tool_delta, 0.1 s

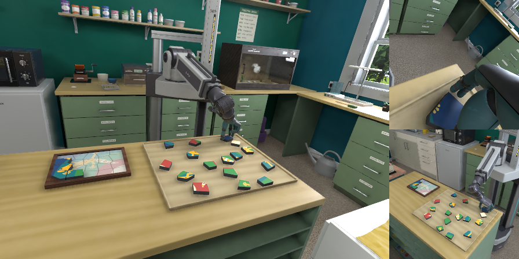R 221 460 1061, -3 100 2, 66 1 75, 65, tips 15 7 122, 24 87 123, 6 88 123, -9 32 79, -18 32 70. Base. Camera 490, 4 38 92, 100 -9 0

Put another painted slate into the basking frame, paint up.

R500500507500500500484t500509500i500494500m500492500r500500499l501500501 B500500500
